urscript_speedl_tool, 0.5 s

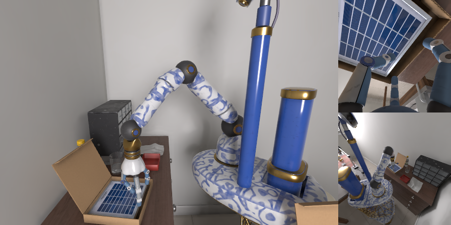R -135 456 581, 0 100 0, 99 0 -11, 79, tips 0 -7 144, 59 34 147, -59 34 147. Camera 512, 0 23 97, 100 0 0

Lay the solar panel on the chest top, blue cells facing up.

speedl(in_tool([-0.001, 0.004, 0.029, 0.00, 0.00, 0.02]), a=5)
rq_move(114)
set_thumb([0.000, 0.011, -0.007])
set_index([0.000, 0.000, 0.000])
set_middle([0.000, 0.000, 0.000])
